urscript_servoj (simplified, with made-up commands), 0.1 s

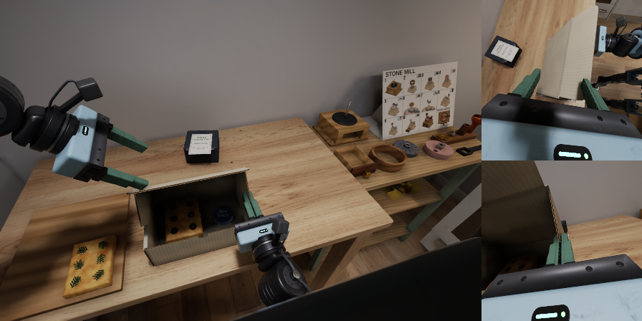R joints -7 5 -25 121 -66 -27 61, 431 -140 132, 100 1 5, 1 -100 1, 2. L joints 80 39 -57 108 94 -75 -30, 448 72 289, 11 -64 -76, -99 2 -16, 79. Torso joints 515. Base. Camera 95 -24 585, 71 -21 -68, -28 -96 0
right: servoj([-0.1178, 0.0935, -0.4335, 2.1161, -1.1591, -0.4753, 1.0568])
right: rq_move(250)
left: servoj([1.3901, 0.6868, -0.9926, 1.8922, 1.6320, -1.3121, -0.5294])
left: rq_move(72)
set_torso([0.515])
set_base([0.000, 0.000, 0.0000])

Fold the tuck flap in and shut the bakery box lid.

right: servoj([-0.1130, 0.0946, -0.4363, 2.1164, -1.1352, -0.4900, 1.0405])
right: rq_move(255)
left: servoj([1.3219, 0.7168, -1.0071, 1.9478, 1.6063, -1.2751, -0.5160])
left: rq_move(71)
set_base([0.000, 0.000, 0.0001])
